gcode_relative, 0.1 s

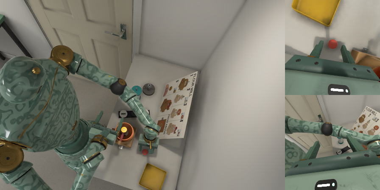R 374 40 389, 1 94 -34, 100 -3 -4, 88. L 577 -2 59, 2 -38 -92, -100 -6 0, 58. Base. Camera 535 -202 1260, -6 41 -91, 96 27 6

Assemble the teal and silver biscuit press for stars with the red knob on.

T2 G91 G1 X-0.3 Y-0.2 Z-3.1
